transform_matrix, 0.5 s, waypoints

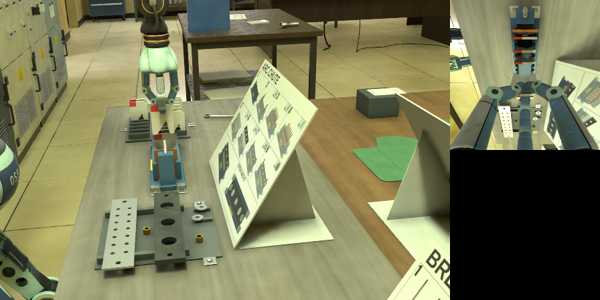R 452 -16 165, 0 0 -100, 86 -50 0, 0, tips 0 -6 145, 6 3 145, -10 6 146. Base. Camera 448 -1238 530, 12 92 -37, 99 -14 -3
matrix: 0.503 0.864 0.003 0.452 0.864 -0.503 -0.002 -0.016 0.000 0.003 -1.000 0.165; gripper: 0.000; thumb: 0.000 -0.006 0.145; index: 0.006 0.003 0.145; middle: -0.010 0.006 0.146
base: 0.000 0.000 0.000

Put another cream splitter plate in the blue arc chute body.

matrix: 0.549 0.836 0.014 0.453 0.835 -0.548 -0.048 -0.014 -0.032 0.038 -0.999 0.125; gripper: 0.013; thumb: 0.000 0.010 0.135; index: -0.015 -0.009 0.129; middle: 0.014 -0.007 0.129
